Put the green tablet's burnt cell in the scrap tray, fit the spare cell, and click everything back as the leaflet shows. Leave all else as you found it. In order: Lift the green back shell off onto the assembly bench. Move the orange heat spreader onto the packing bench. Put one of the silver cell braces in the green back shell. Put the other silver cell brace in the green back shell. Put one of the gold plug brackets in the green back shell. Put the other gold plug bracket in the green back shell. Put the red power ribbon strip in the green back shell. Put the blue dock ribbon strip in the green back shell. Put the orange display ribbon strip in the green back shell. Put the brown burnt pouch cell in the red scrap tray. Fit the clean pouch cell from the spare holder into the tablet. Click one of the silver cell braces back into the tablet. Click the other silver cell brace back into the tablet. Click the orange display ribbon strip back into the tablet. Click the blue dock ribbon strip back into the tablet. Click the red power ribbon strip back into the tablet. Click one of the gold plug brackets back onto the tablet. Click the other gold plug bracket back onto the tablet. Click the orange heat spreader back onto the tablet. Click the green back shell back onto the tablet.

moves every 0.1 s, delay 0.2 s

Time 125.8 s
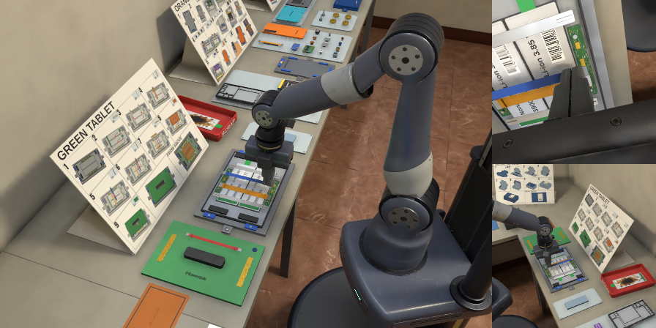C543 R512714460500600500594500467000e571602432

R500513500
R500510500
hold
R500501500500500500510
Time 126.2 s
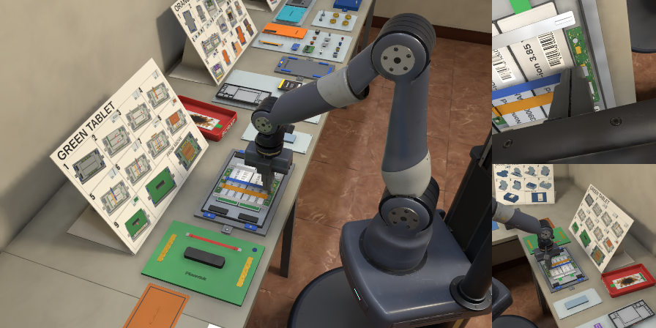C543 R512719460500600500594500467000e568603434

hold
hold
R501500500
R501499500
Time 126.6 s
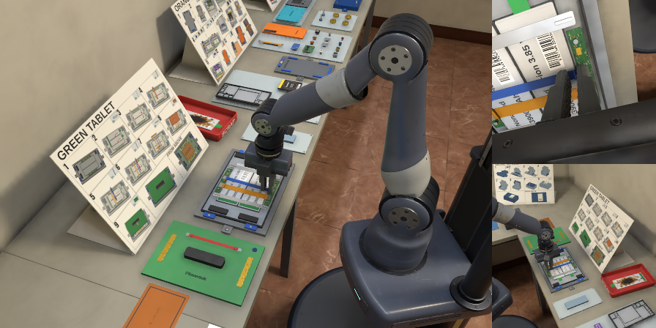C543 R512720460500600500594500467010e567603434

R500495500
R498491501
R488493505
R476498509
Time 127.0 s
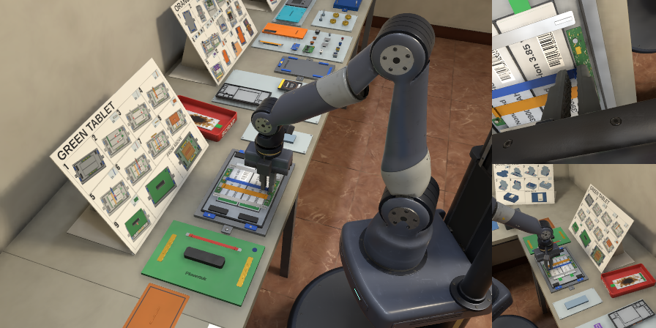C543 R512718460500600500594500467010e568603434

R471502511
R472503511
R483504507
R495505502500500501500
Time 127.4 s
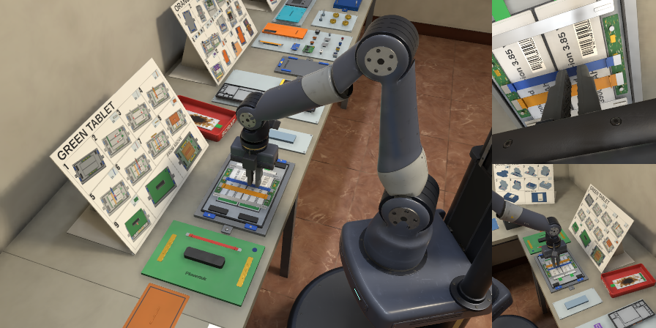C543 R500718464501600500594499467010e559606437

R500506500
R501507500
R500508500
R500509500
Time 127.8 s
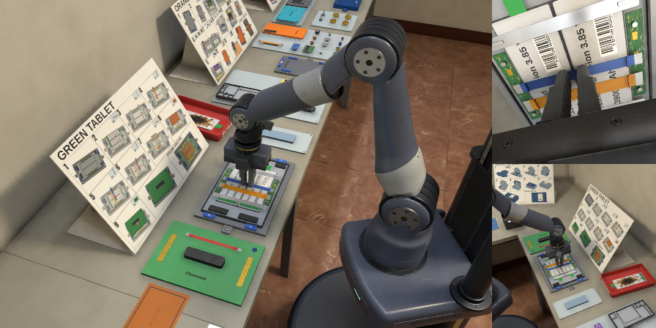C543 R499719464500600500594500467010e558607438

R501509500
hold
R501507500
R501504500
R501502500
R501501500
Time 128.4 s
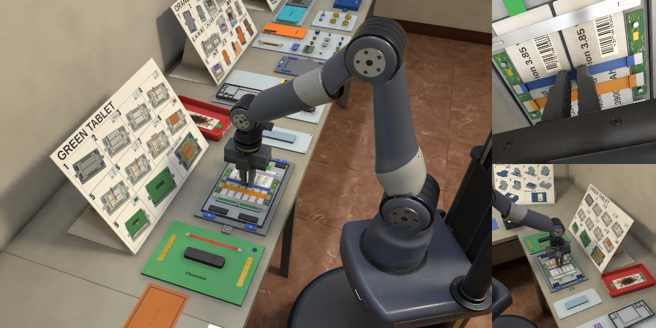C543 R499720464499600500594500467010e557607438

hold
hold
R501494500
R500487499500500500503
R499483492
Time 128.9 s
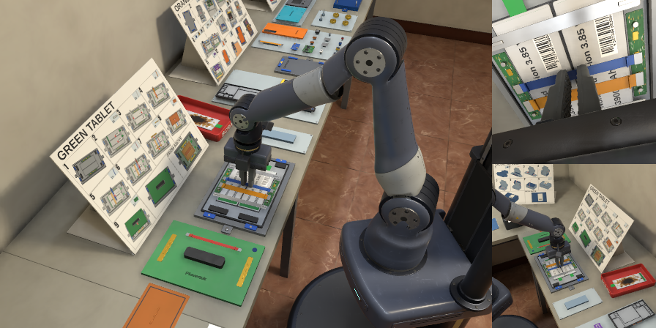C543 R499719464500600500594500467010e558607438

R498484482
R496486469
R494488458
R493492452
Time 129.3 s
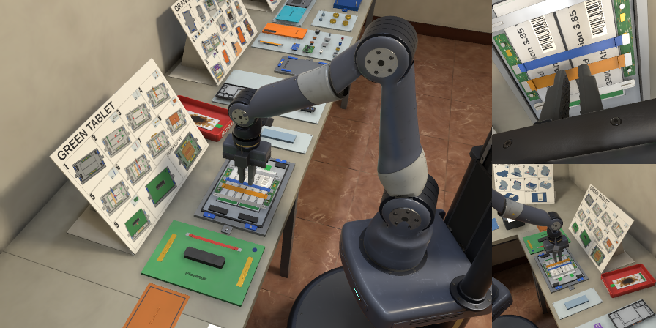C543 R498713459500600500594500467013e561605435

R492497451
R492500450
R492501450
R493502452
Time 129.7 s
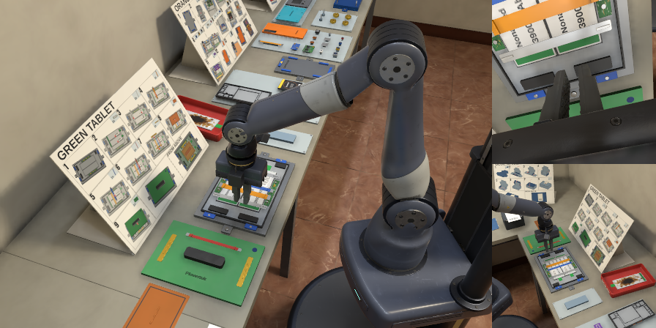C543 R495710435500600500594500467013e564603427

R493504456
R495506466
R497506477
R498504488
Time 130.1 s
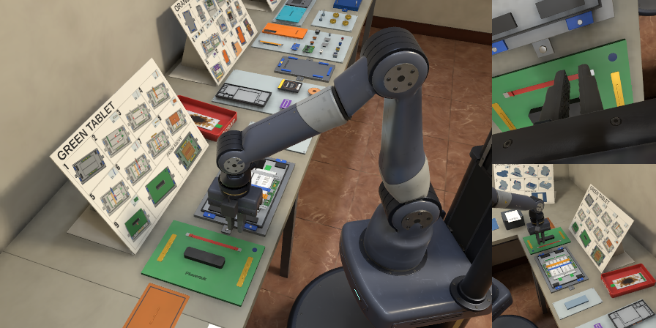C543 R492712417500600500594500467013e561604422

hold
R500500500
hold
R501502500
R501510500
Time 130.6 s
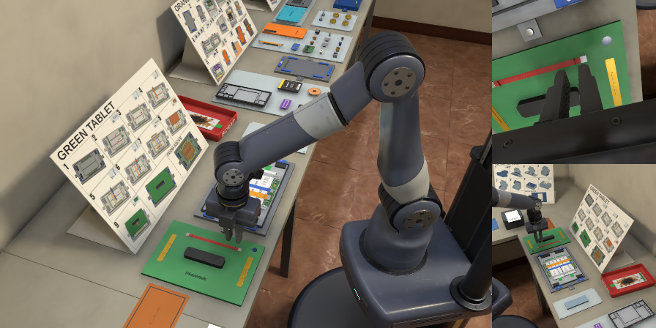C543 R491713413500600500594500467013e560605421

R501518500500501500500
R501519500
R500514500
R500508500
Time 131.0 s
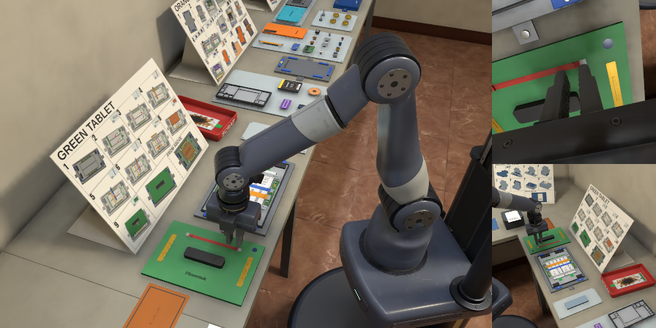C543 R492718413500600500594500466013e556606420

hold
R501500501
R501500501500500500487
hold
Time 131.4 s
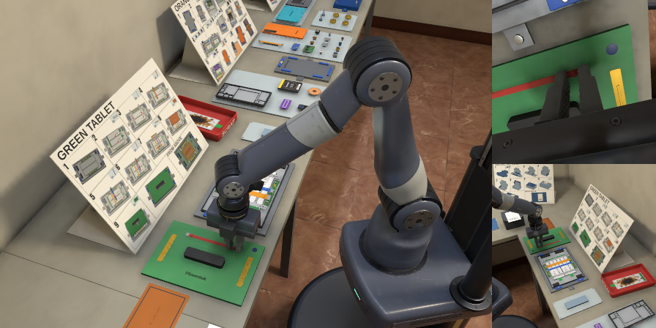C543 R492721413500600500594500466013e554607420

hold
hold
R500499500
R500495500
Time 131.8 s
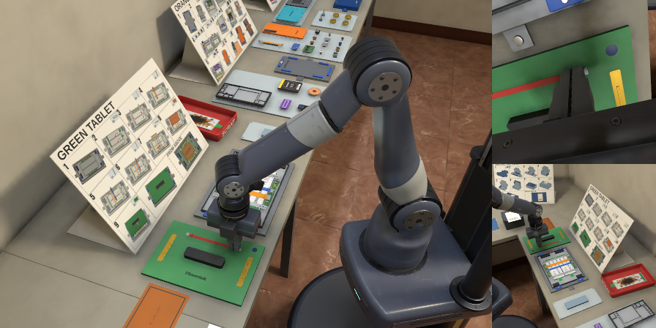C543 R492721413500600500594500466000e554607420

R500491500
R500488501
R500487501
R501491500
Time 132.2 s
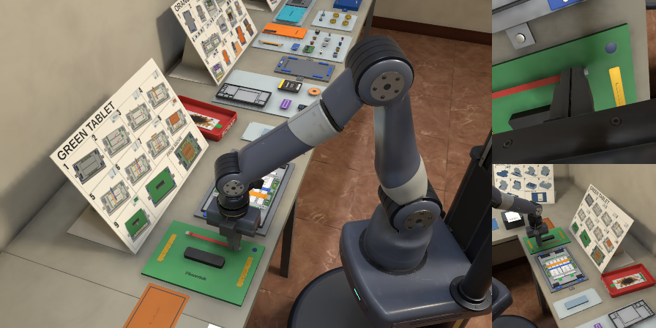C543 R492719413500600500594500466000e556606420

hold
hold
R500500501
hold
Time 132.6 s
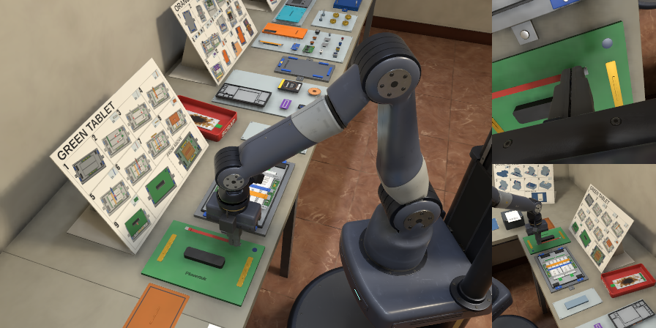C543 R492716413500600500594500466000e558605421

hold
R504492508
R509486519
R515485533
R519490543
R522494549
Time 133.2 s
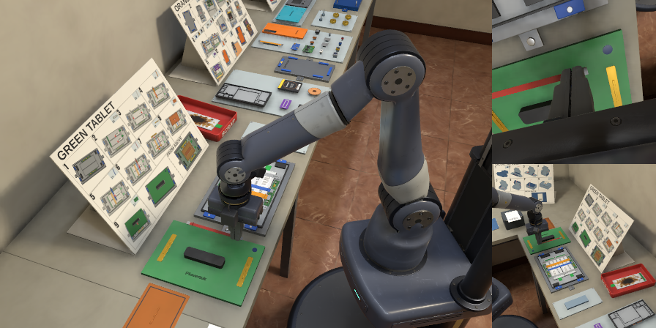C543 R493713417500600500594500466000e561604422

R524498551
R523500550
R522500550501499500500
R522502549
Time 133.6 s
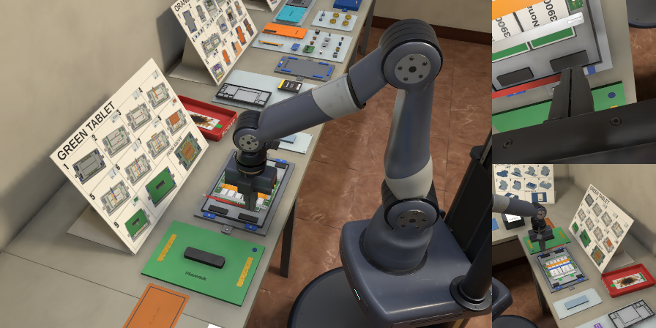C543 R503710440500600499594500466000e571602428

R520505545
R515508535
R510509523
R506507512
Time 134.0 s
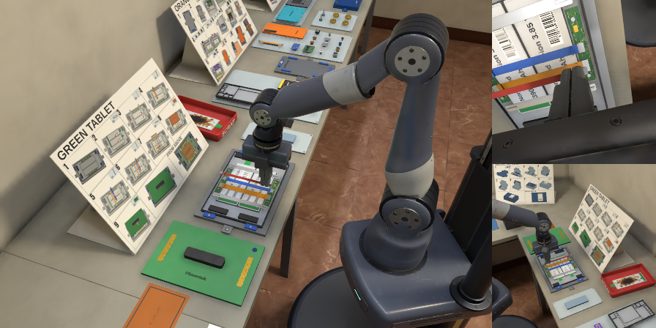C543 R511711458499600499594500466000e573602431

hold
hold
hold
R500507500
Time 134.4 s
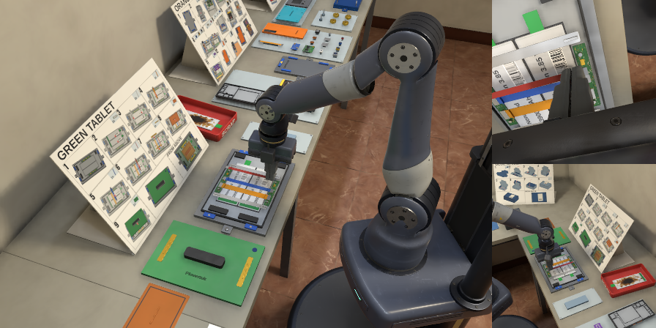C543 R514714465500600500594500467000e571602434

R500513500
R500513500
R500510500
R500505500
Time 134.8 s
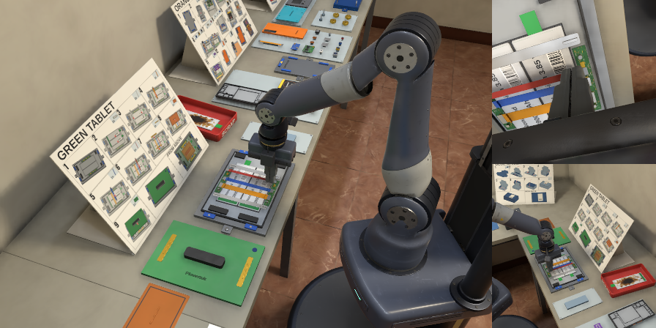C543 R514718465500600500594500467000e569603435

R500502500500500500510
hold
R501500500
R501500500
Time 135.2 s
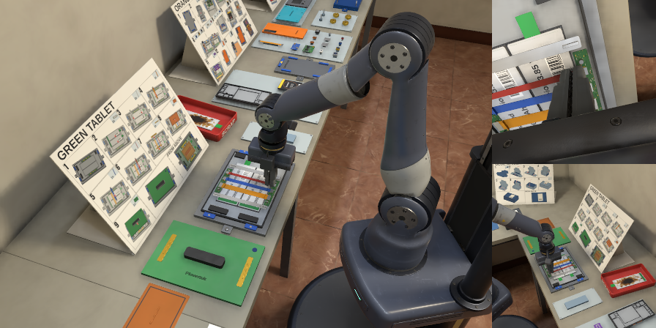C543 R514720465500600500594500467006e568603436

R500499500
R500495500
R498491501
R488493505
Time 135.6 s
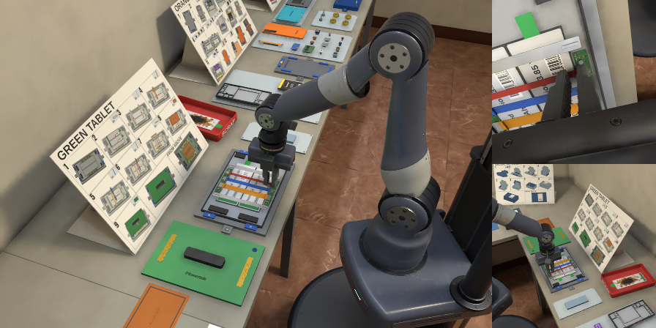C543 R514719465500600500594500467010e568603435

R476497509
R471502511
R472504511
R483504507
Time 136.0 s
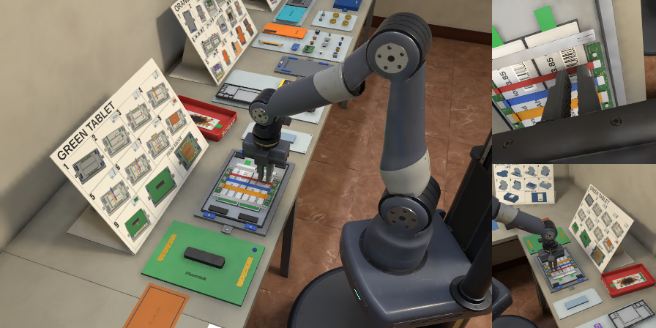C543 R508717467500600500594500467010e565604437

R494505502
R500506500
R501507500
R501508500
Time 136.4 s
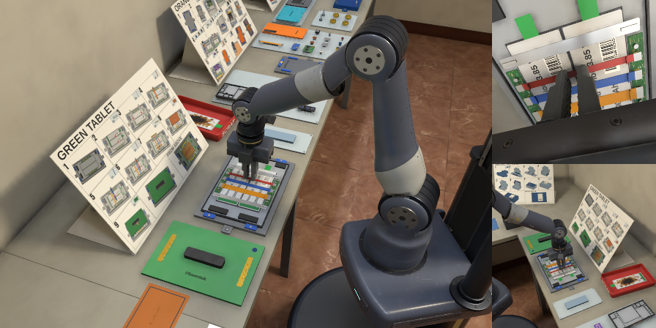C543 R500719470500600500594500467010e558607440

R501509500
R501509500
hold
R501506500
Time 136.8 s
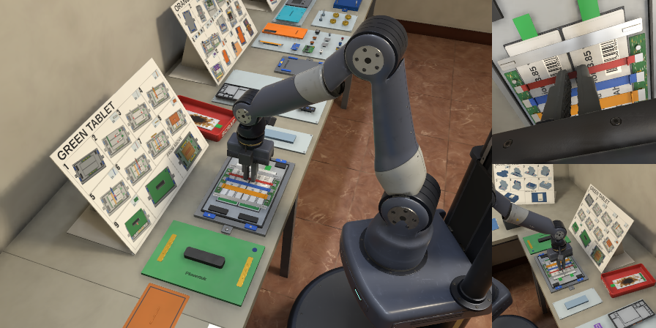C543 R500720470499600500594501467010e558607440

R501504500
R501502500
R501501500
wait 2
R501494500
R501487498500499500540
R500483492500495500500
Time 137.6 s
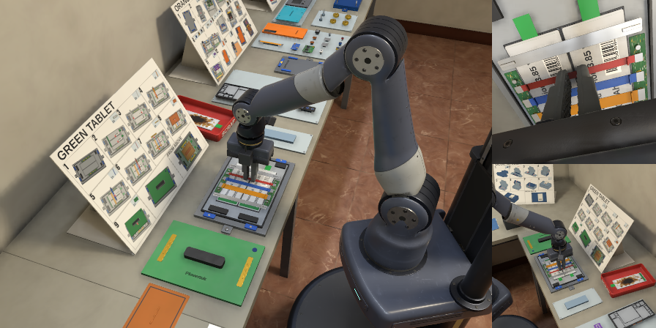C543 R500720470500600500594500467010e559607440

R500484483500489500500
R499485469500480500500
R499488457500473500500
R498493452500471500500
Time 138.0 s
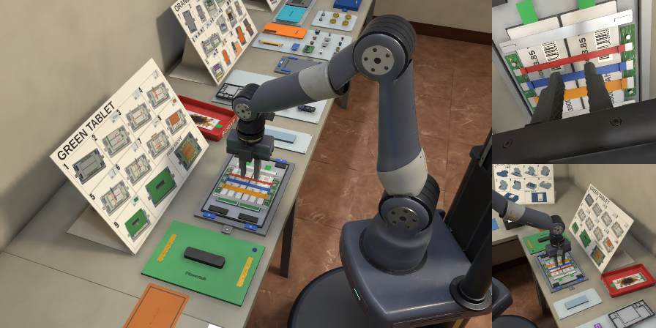C543 R500714466500600500597500474030e562605437

R498497452499470499500
R498499452499470499500
R499500450499469500500
R499500452499469500500
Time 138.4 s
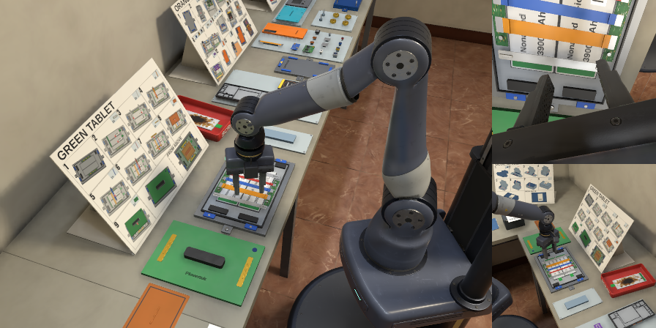C543 R500710446500600500599500516050e567603430

R498500453499470500500
R498500452499470500500
R498501451499469500500
R498503452499470500500
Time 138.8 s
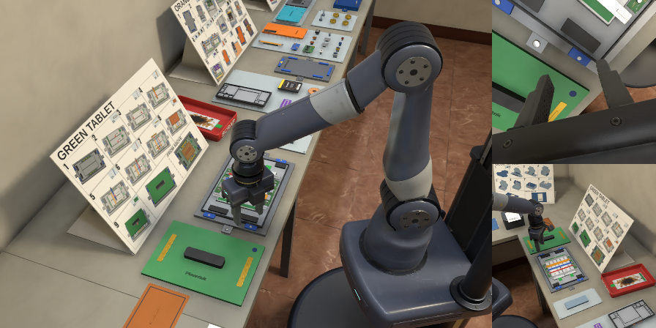C543 R499710422500600500577499564050e568602423

R498505457499473500500
R498507466499478500500
R499507477499485500500
R499505488499493500500
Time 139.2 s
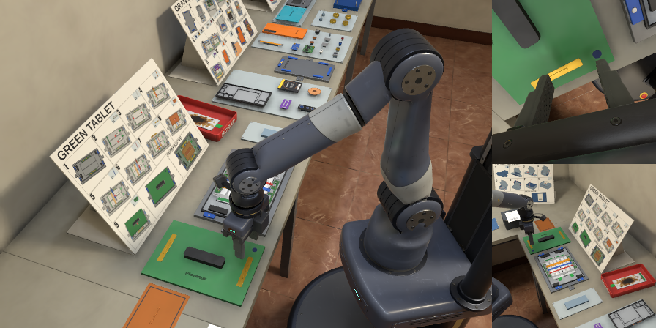C543 R499711404500600500547499588050e565603419

hold
hold
R501500501500500500500
R501501501
